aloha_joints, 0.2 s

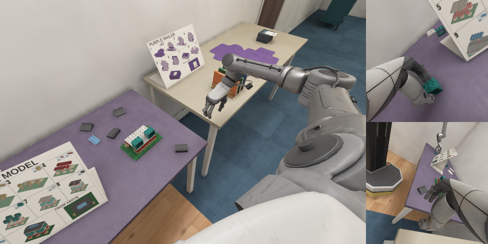R joints 31 71 -38 79 115 -76 -89, 540 -498 164, 0 0 -100, 0 100 0, 57, tips 13 14 134, 25 87 136, 7 88 135, -11 43 71. L joints 47 83 -111 70 -126 -15 -125, 441 653 41, 0 0 -100, -100 -5 0, 42, tips 14 -22 134, 25 -80 136, 7 -80 135, -11 -44 71. Torso joints 821. Base. Camera 121 -42 777, 55 -36 -75, -54 -84 0
[0.827, 1.457, -1.938, 1.219, -2.194, -0.255, -2.174, 0.40, 0.014, -0.022, 0.134, 0.025, -0.080, 0.136, 0.007, -0.080, 0.135, -0.011, -0.044, 0.071, 0.541, 1.237, -0.669, 1.385, 2.008, -1.325, -1.545, 0.55, 0.013, 0.014, 0.134, 0.025, 0.087, 0.136, 0.007, 0.088, 0.135, -0.011, 0.043, 0.071, 0.821, 0.000, 0.000, 0.000]

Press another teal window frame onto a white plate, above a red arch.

[0.827, 1.457, -1.938, 1.219, -2.194, -0.254, -2.174, 0.31, 0.015, -0.026, 0.134, 0.025, -0.074, 0.136, 0.007, -0.075, 0.135, -0.011, -0.044, 0.071, 0.541, 1.237, -0.669, 1.385, 2.008, -1.325, -1.545, 0.55, 0.013, 0.014, 0.134, 0.025, 0.087, 0.136, 0.006, 0.088, 0.135, -0.011, 0.043, 0.071, 0.821, 0.000, 0.000, 0.000]
